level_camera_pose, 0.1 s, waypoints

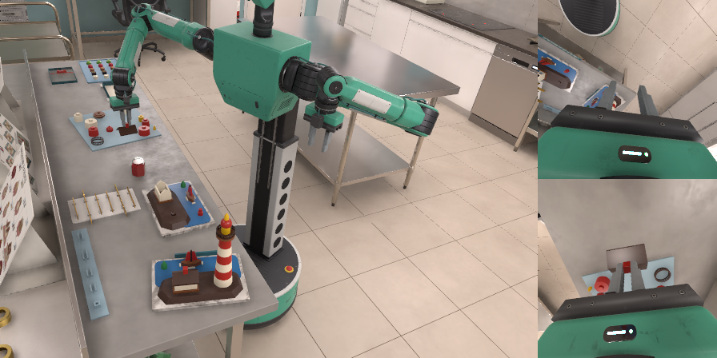R -525 940 1717, 0 100 -1, -84 -1 -54, 13. L 220 674 1198, -1 100 1, 78 2 -63, 40. Base. Camera 1085, 6 56 82, 100 -10 0
R369735679500600499416499446013 L555668550499600501578502437040 B500500500

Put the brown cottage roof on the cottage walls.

R376735665500600499431499428000 L555668550499600502578502437040 B500499500
